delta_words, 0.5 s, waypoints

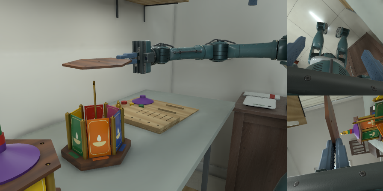R -71 62 677, -67 3 -74, 2 100 3, 5. L 301 -106 570, 0 100 0, 3 0 100, 110. Base. Camera 345, 0 26 97, 100 -1 0

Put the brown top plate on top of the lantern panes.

R left 12 down 37 near 17 tipaway 0 close 5 L right 0 B500500500
